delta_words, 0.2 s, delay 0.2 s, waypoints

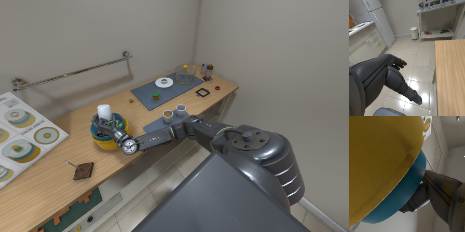R -331 419 367, -30 -27 91, -91 -22 -36, 50, tips 14 7 105, 20 71 105, 5 69 106, -8 36 47, -18 35 43. L -460 437 -91, -39 91 15, 24 -5 97, 81, tips 13 10 103, 18 -89 104, 3 -90 105, -11 -90 102, -24 -88 86. Base. Head -40 49. Camera 589, 0 75 66, 100 0 0

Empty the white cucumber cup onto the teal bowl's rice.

R up 3 away 4 tipnear 3 close 14t499522497i500489499m500490498r500499500l500500500 L up 1 tipaway 0t500500500 B500500500
